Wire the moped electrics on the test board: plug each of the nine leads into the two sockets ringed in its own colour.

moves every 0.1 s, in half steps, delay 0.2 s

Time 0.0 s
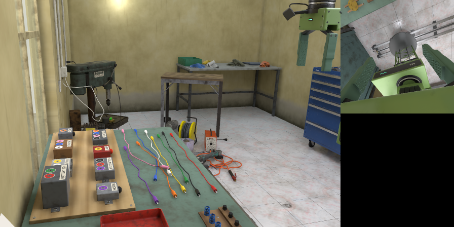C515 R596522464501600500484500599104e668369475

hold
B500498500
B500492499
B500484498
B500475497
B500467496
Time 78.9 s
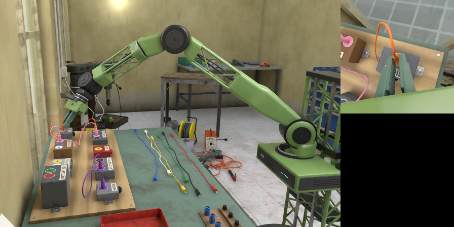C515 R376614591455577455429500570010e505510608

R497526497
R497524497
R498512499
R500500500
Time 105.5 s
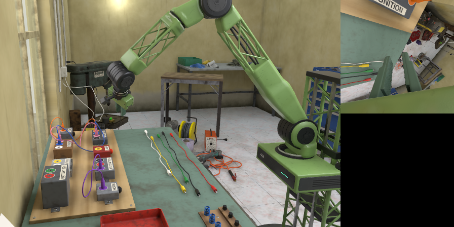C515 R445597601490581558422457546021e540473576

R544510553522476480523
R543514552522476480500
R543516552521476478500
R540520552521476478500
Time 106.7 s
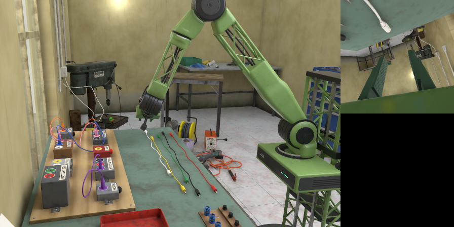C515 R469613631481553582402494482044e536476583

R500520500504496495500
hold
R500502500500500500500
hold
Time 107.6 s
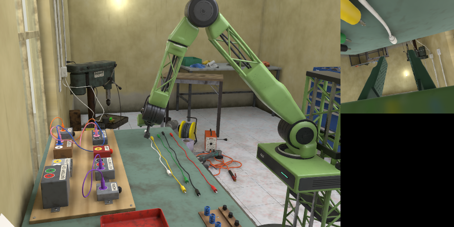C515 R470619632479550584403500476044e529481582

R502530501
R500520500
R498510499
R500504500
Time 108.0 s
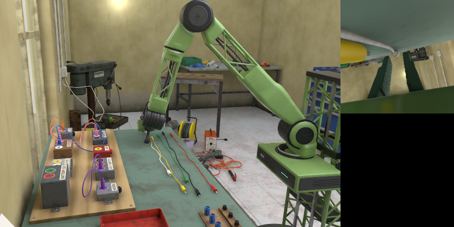C515 R470627632479550584403500476024e524487582

hold
R500504500500500500490
R500504500500500500490
R500504500497500500490
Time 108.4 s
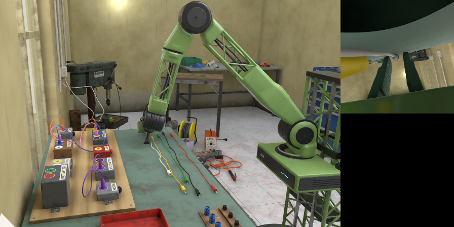C515 R469628632479550584403500476025e523488582

R499502502497500500485
hold
hold
hold
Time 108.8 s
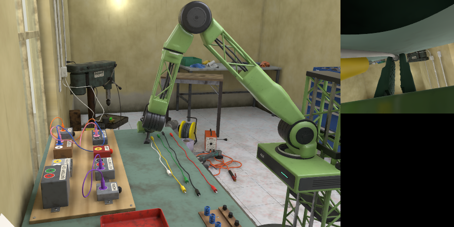C515 R469628632479550584403500476011e523488582

hold
R500492500
R500474500497500500500
R495454491492504504500
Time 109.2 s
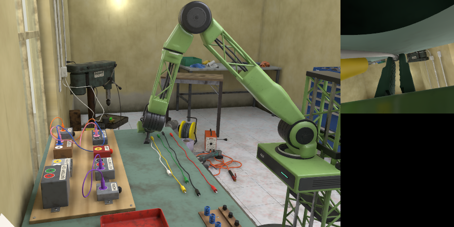C515 R469628632479550584403500476010e523488582

R488440474485508506500
R478438455478512505500
R466442438474514507500
R458450423470514508500
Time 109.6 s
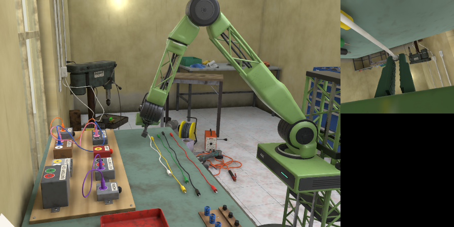C515 R468618628481556580402496480010e531480582

R453458416470514508500
R451464415470516508500
R450472411468516507500
R450472411468514510500
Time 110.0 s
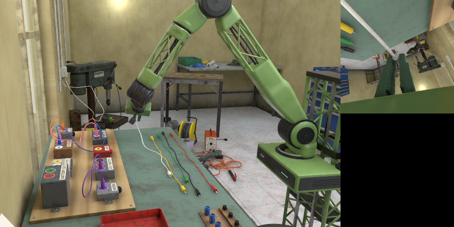C515 R459607612486572568401487493010e540473578

R450474411468514510500
R449480408470516508500
R449482408470516508500
R448484409470514508500
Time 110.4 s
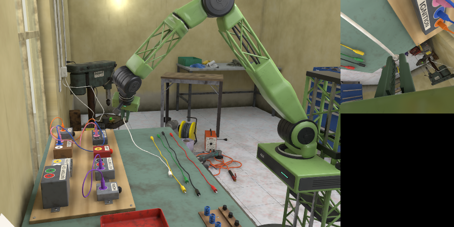C515 R448602592488585552402481508010e542472574

R448486409467514509500
R448490407467516509500
R449490408470516508500
R448492407470516508500
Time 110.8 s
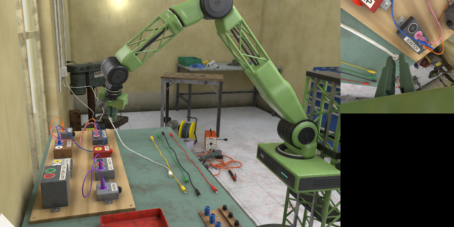C515 R437598572487594532405479524010e540474570

R448494407468516510500
R446496405468516510500
R446500405470514508500
R446502405468514507500
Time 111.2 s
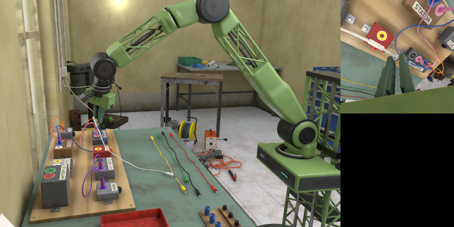C515 R425596552483598512410480540010e536478567

R448504407467516509500
R446508405468516510500
R448512407470516508500
R446524408470516508500
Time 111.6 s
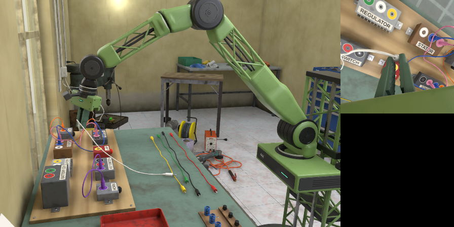C515 R414595531478597492417486553010e530484562

R447532411468516510500
R458546426470514508500
R470562452474512507500
R485564477481510505500
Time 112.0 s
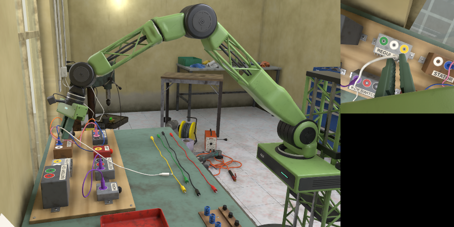C515 R403600511470592473424494565010e524492557

R496554492489506504500
R501536498495504503500
hold
hold
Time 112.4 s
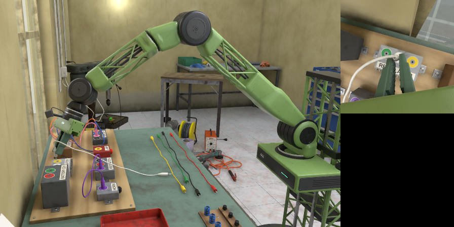C515 R400612506465587465428500570010e518498555

hold
hold
R502510501
R502518501498500499500
R500520500
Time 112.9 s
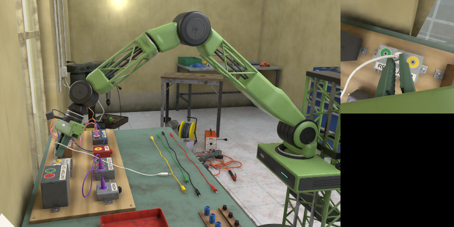C515 R400613506464586464429500570010e518498555

R500516500
R500516500
R498518499
R498522499
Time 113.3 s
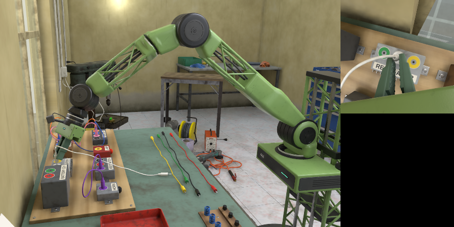C515 R400616506465586464429501570010e517500555

R497526497
R497528497
R497532497
R497528497
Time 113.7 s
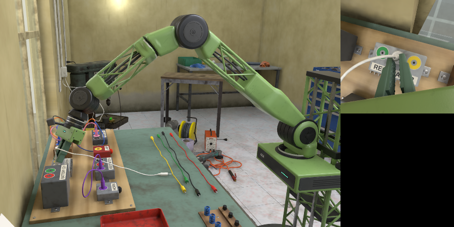C515 R400619506465586464429500570010e516501555

R497526497503500497500
R498514499
R500502500
R502498501
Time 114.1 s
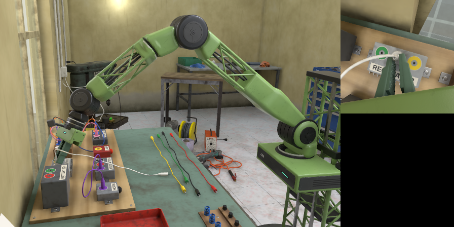C515 R400620506464586463429500570010e515501555

hold
hold
R500498500500500500511
hold
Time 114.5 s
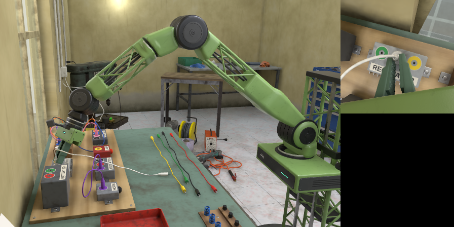C515 R400620506465586464429500570010e516501555

hold
hold
R503496503
R506490505
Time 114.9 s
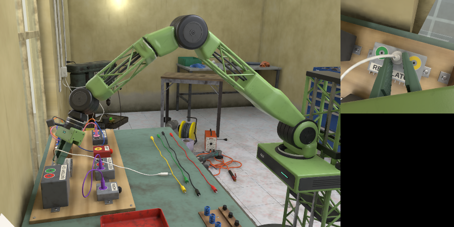C515 R400619506465586464429500570021e516501555

R511478509501500498500
R514468514
R523456519504502493500
R536448522507506485500
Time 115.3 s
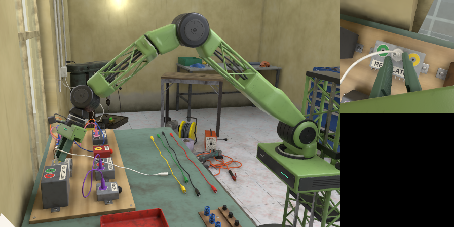C515 R401616508465587464429500570021e517499556

R553452518511508478500
R568462515513510472500
R579474511515512466500
R586480507517512464500
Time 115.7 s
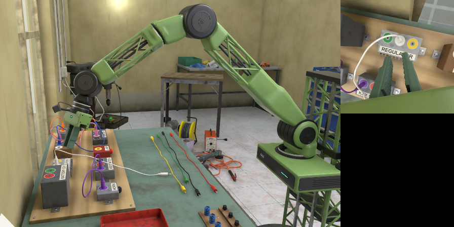C515 R411606512474592471432505574021e523492557

R588484504517512464500
R588488504517512464500
R588492504517512464500
R591494500517512464500
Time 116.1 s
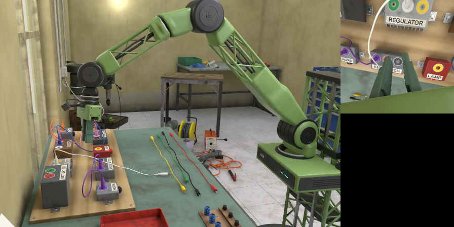C515 R429601514496599483442511580021e529487555

R589496499517514464500
R589500499517514464500
R589502499517512464500
R589502496517512464500
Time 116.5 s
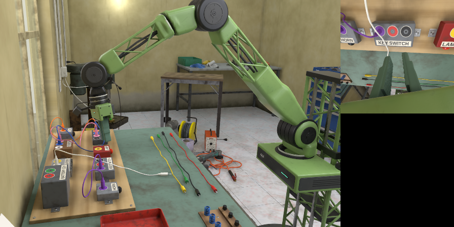C515 R448600514520598495453514587021e532485552

R589506496515512463523
R589508496515512463500
R588510495517512464500
R586512494515512466500
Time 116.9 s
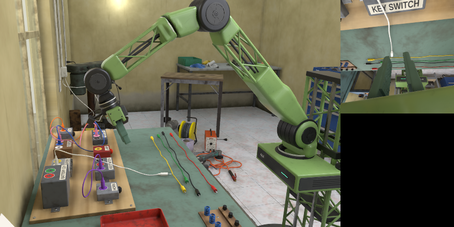C515 R467601514543590503465514593031e533485548

R585516495514512465500
R585522495515514463500
R579530493517514464500
R573538494517512464500
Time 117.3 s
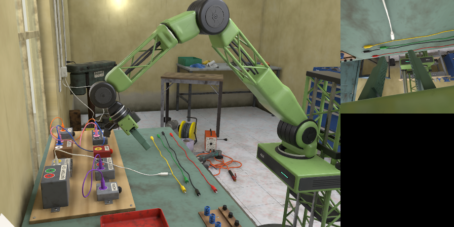C515 R485603513565576508477510597044e532488544

R559548495514512468500
R538554495512510471500
R520548498508508478500
R507540498506506487500
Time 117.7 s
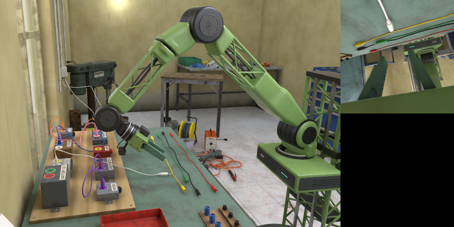C515 R499612512581557509488503599044e526495540

R503524500
R500510500501500498500
hold
R500500500
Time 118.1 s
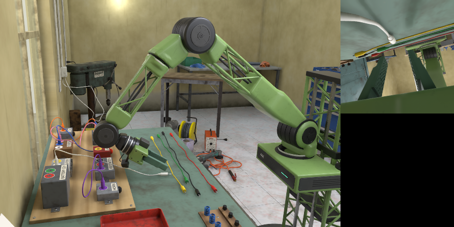C515 R501619512586550508491500600044e520504538

hold
R501512498500500500480
R501530496
R501542496500502500500
R501538498
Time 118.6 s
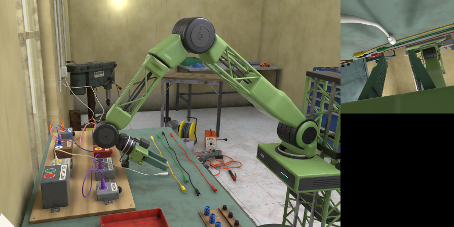C515 R501620512586550508491500600044e519504537

R500526500
R500514500499500502500
R500506500
hold
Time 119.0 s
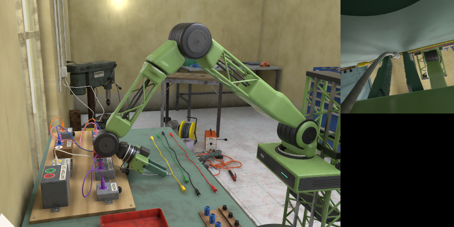C515 R501627511587550507492500600024e516509536

R500504500500500500476
hold
hold
hold
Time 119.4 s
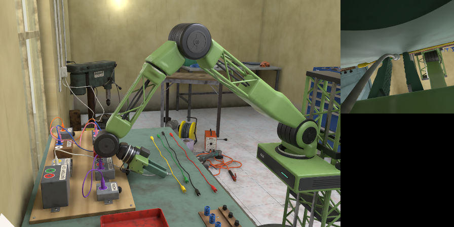C515 R501628512586550507492500600022e516509536

hold
hold
R500500500
R500484500500500503500
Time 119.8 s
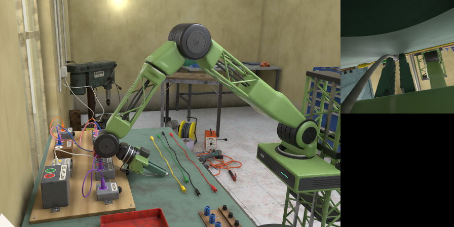C515 R501628512586550507492500600010e516509536

R497464500499500507500
R483442504500500516500
R463432510499502523500
R439432517500504531500
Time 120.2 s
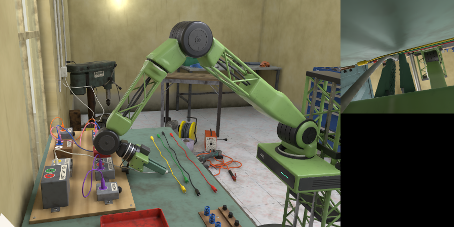C515 R501624512585552507491500600010e518506537

R420438524500504537500
R409446528501502540500
R402454527501502540500
R397462526501504540500
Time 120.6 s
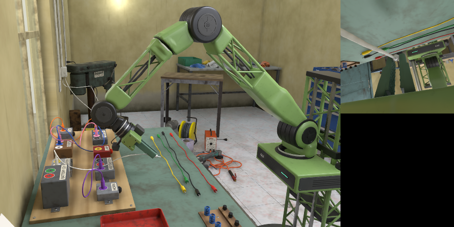C515 R488610515572569506494498600010e526493544

R395468529501504540500
R393470531499502541500
R392476529499502541500
R391478531499504541500
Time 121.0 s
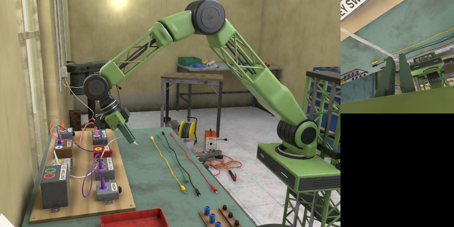C515 R467601521550587504497497600010e530487551

R389480530499504541500
R389484530501504540500
R388488531501502540500
R386492533499502541500
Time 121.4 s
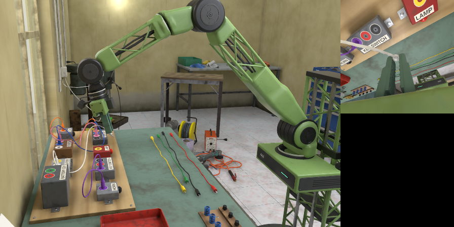C515 R443596527522597503500497600010e530486556

R386496530501504543500
R385502531501504543500
R385510531499502541500
R388520531499502541500
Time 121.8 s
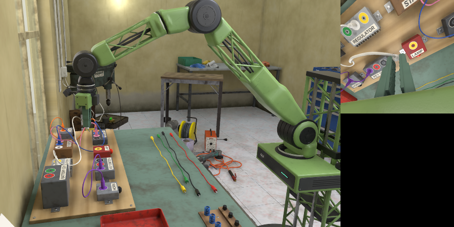C515 R419594534494600503504497600010e527487559

R396534528499504541500
R424554520500504537500
R453566513501502530500
R479562503500502521500
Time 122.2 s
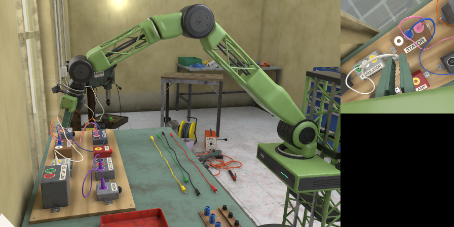C515 R396597540465594503506499600010e522492562

R494548500500500513500
R501526498
hold
R500502500
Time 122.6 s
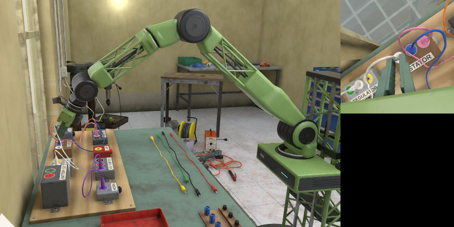C515 R389609542450587504508500600010e518496562

hold
hold
hold
hold
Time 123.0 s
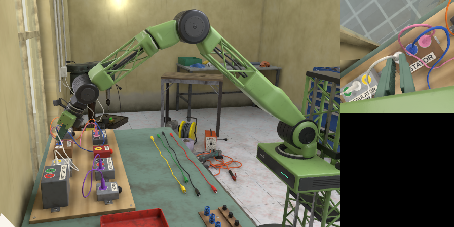C515 R389610542450587503507500600010e518496562

R502500501
hold
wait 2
R497506500
R497512500502500501500
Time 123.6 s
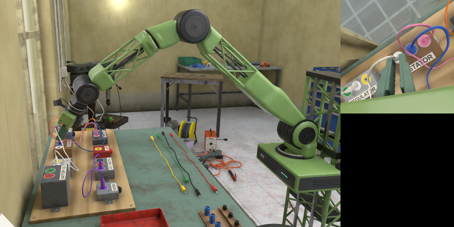C515 R389610542450587503507500600010e518496562

R497516500
R500514500
R500516500
R500518500
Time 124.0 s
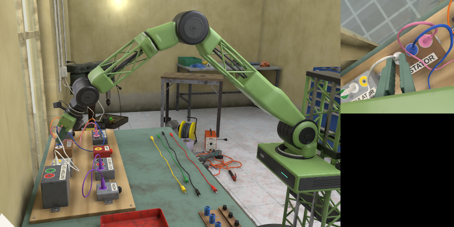C515 R389613542450586504507500600010e517497561

R497524500
R497526500
R496528502
R494534500
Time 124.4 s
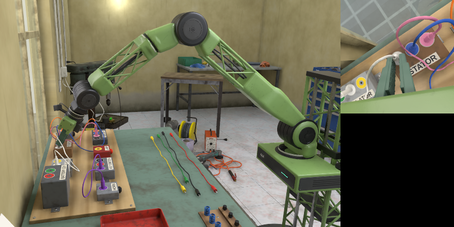C515 R389615542449586504507500600010e516499561

hold
hold
R497512500
R500500500
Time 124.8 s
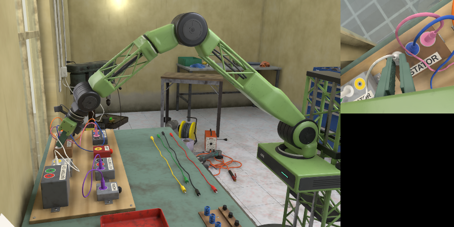C515 R389617542448586504507500600010e516499561

R500498500
hold
hold
R500498500500500500511
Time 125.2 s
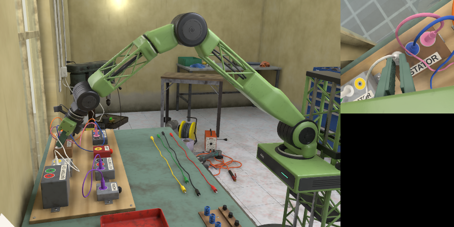C515 R389617542449586504507500600010e516499561

hold
hold
hold
R503496500
R508486499
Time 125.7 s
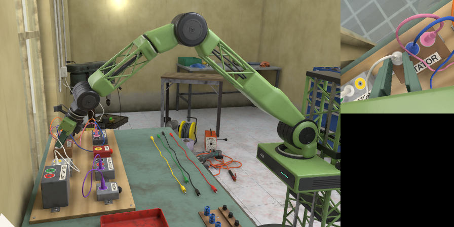C515 R389616542449586504507500600021e516499561

R517474499498502499500
R523460498
R535452493497504495500
R553448487492508488500
